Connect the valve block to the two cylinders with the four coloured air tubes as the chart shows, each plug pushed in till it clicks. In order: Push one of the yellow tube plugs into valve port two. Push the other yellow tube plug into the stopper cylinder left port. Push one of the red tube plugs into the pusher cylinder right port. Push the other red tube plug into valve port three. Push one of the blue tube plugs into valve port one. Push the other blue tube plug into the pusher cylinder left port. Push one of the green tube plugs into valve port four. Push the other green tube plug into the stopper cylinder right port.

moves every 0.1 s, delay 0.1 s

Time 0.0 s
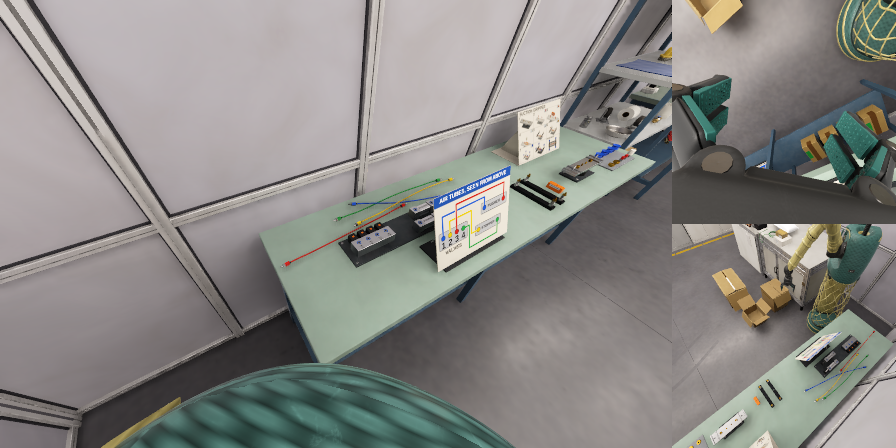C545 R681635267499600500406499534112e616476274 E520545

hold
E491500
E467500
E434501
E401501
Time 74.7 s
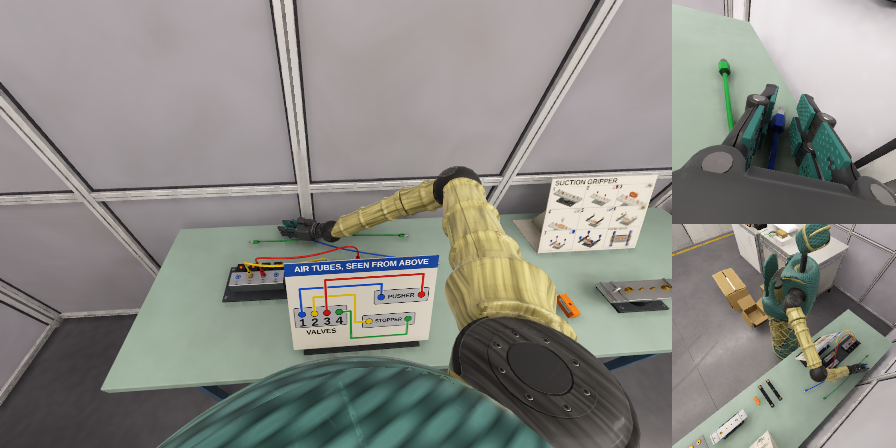C546 R446698433412530536538500592023e582602380 E470546

R500501500500500500483
hold
R500500500
R499496500
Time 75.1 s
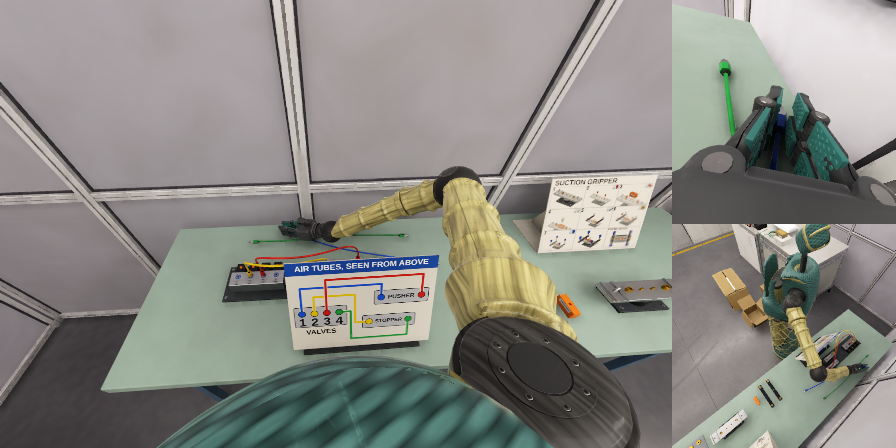C546 R446698433412530536538500593016e582602380 E470546

R498490500500500499500
R495482500499498497500
R492477499498496494500
R486472498496495491500
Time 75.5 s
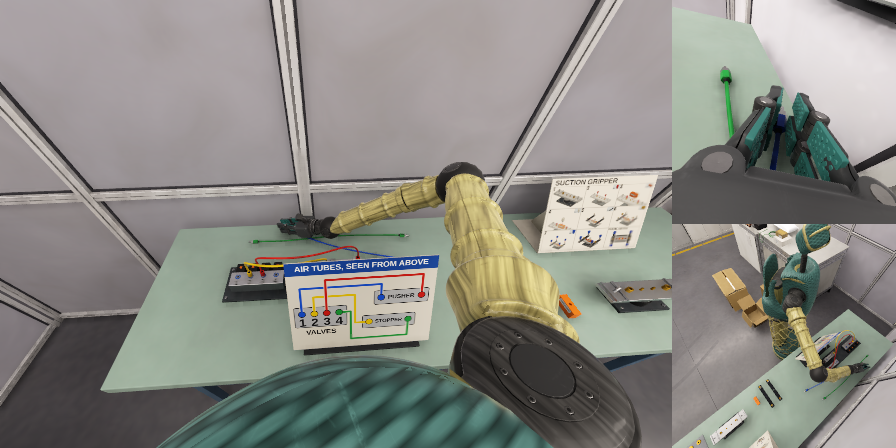C546 R444692433412533534536500593016e582599380 E470546

R479469497495494488500
R471466497496492486500
R465464497496492486500e486488505
R462464498496493486500e481494505
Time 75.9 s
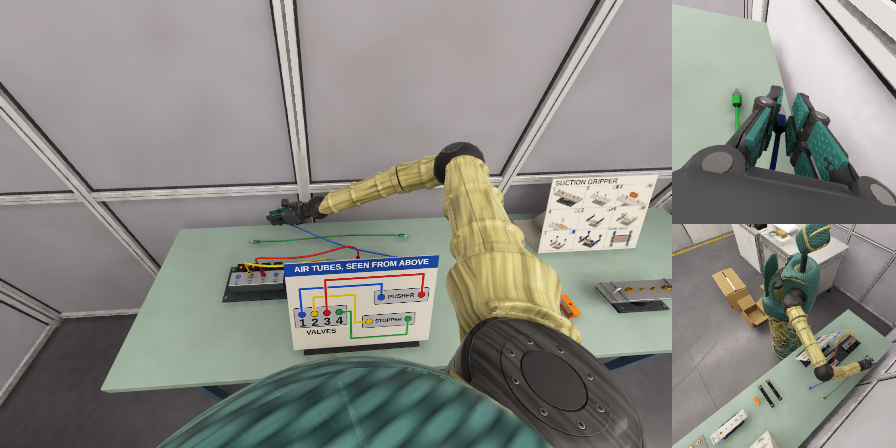C546 R435679432417550523527500596016e579587383 E470546

R462466499497493486500e469487508
R459468500497493486500e460481509
R457470500497493486500e452479508
R456471501498493486500
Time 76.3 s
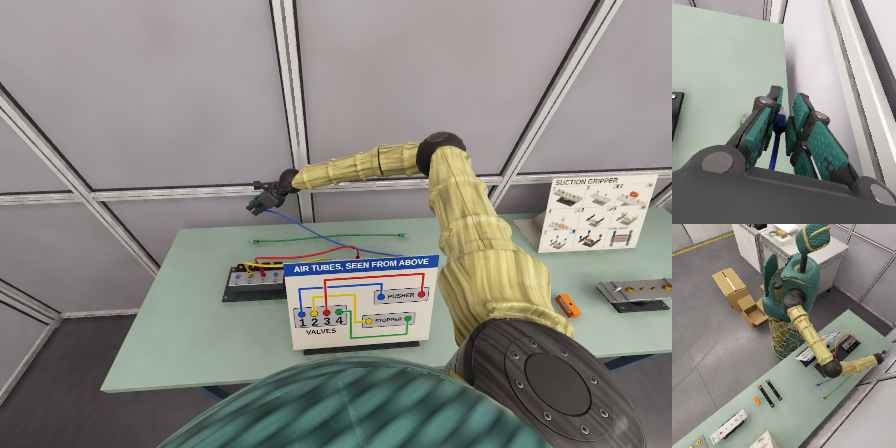C546 R418665432427567512517500599016e567581386 E470546

R456471503499494486500
R455476503499495485500
R455477501499495485500
R462487485499496484500
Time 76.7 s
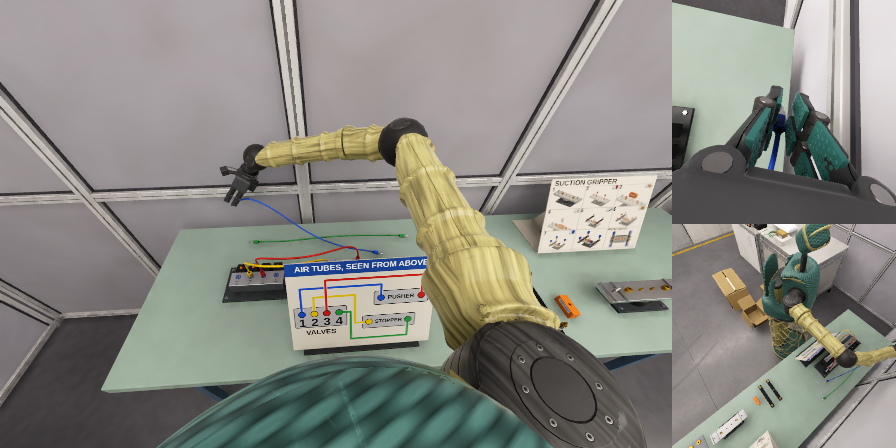C546 R398654433442582504507501600016e542574387 E470546

R473496468500497484500
R489505456501497484500
R503510452500498485500
R511514451499499485500
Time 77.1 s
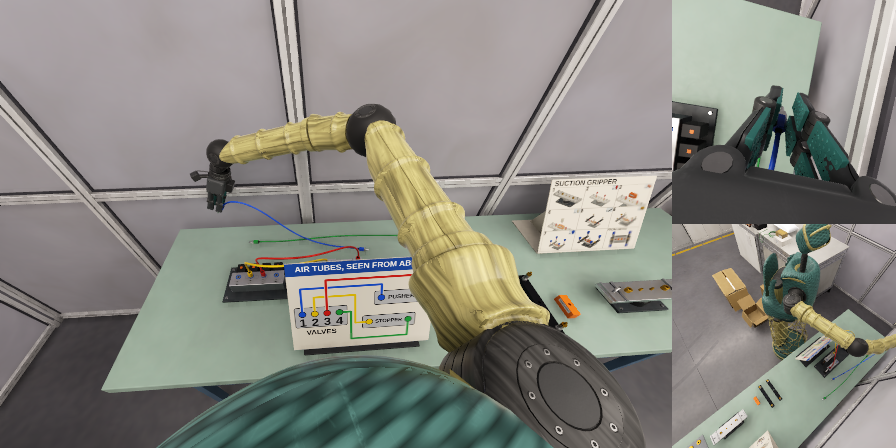C546 R390654419463593501502500600016e522565385 E470546

R514516452499499484500
R514517451499500483500
R516517452499501483500
R517518452499501483500
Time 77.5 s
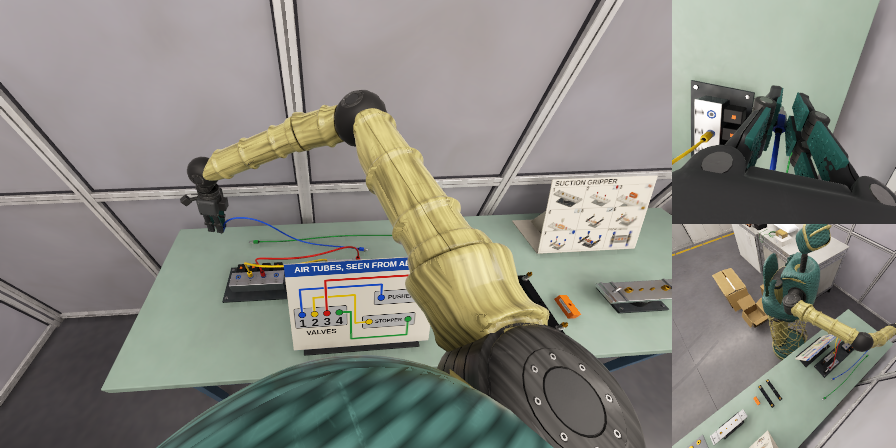C546 R395660397485599501502500600016e515557382 E470546

R517519453499502484500
R517520454499503484500
R516521455499503484500
R514520461498503484500
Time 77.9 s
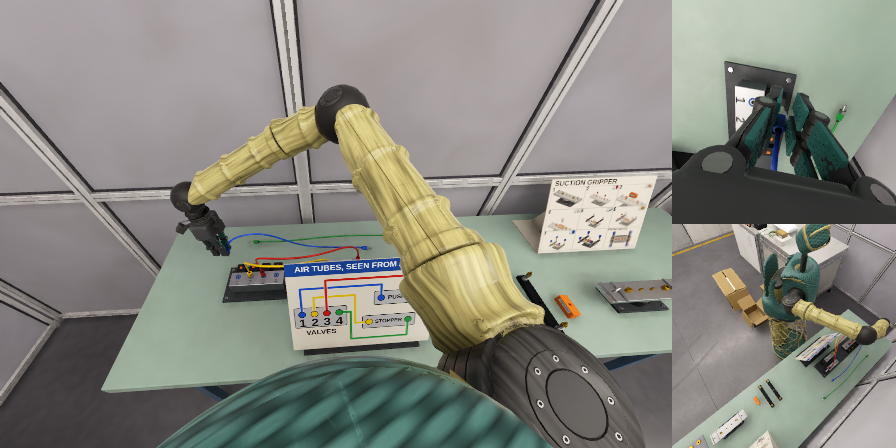C546 R403669378508600500505500600016e505553379 E470546

R512519469498504484500
R508518479498503487500
R505515488499502491500
R502509494
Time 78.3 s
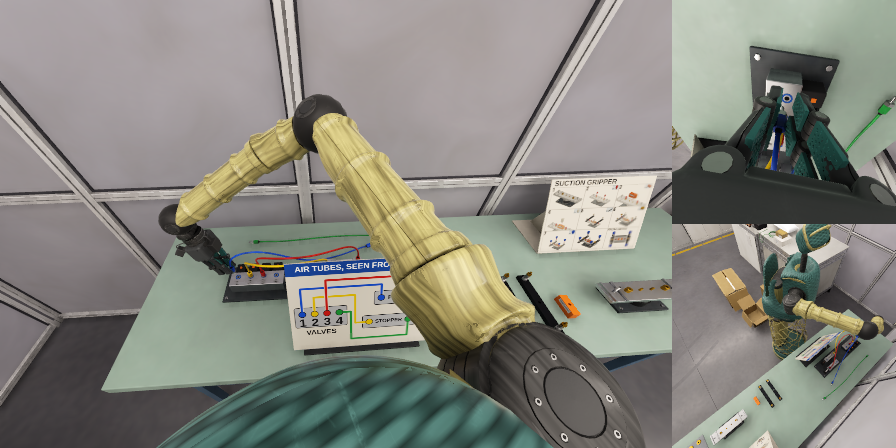C546 R407677366529596497509500600016e494557375 E470546

R501503498500501499500
R500500499
hold
hold
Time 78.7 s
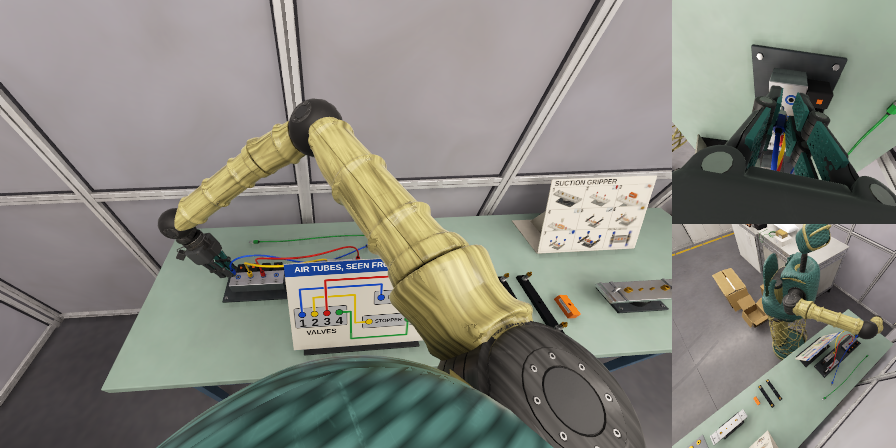C546 R408678365530595497510500599016e491558374 E470546

R500499500
R501502504
R502508509499500499500
R502511510
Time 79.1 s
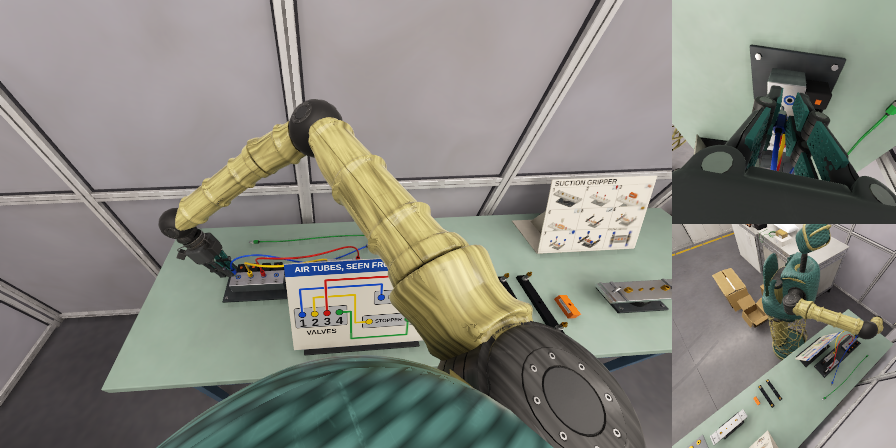C546 R408679367531595497510500599016e491559374 E470546

R501511506
R500508501
R500506498
R500504499
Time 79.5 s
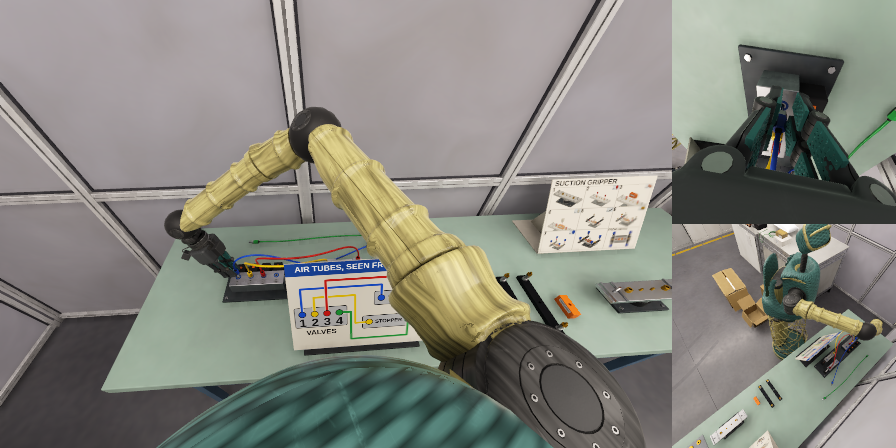C546 R408683368531595496511501599016e491562374 E470546

R500505500
hold
R500502500
hold
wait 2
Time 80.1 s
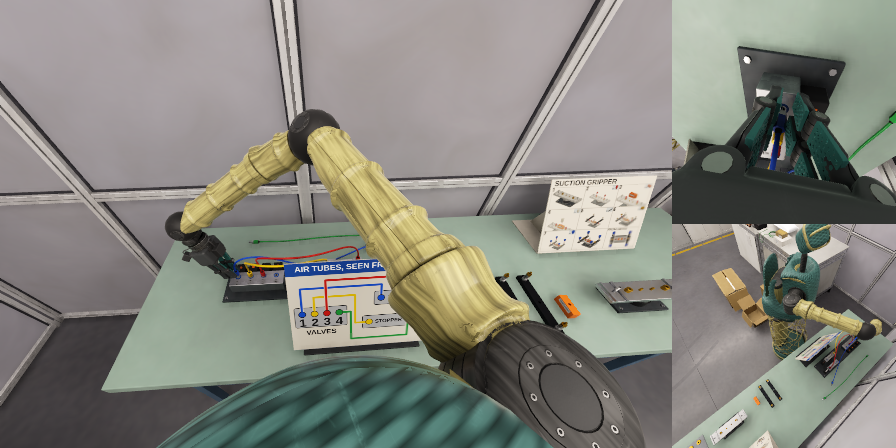C546 R408685368532595496510501599016e490564374 E470546

R500505500
R500507500
R500509500
R500509500
R500511500
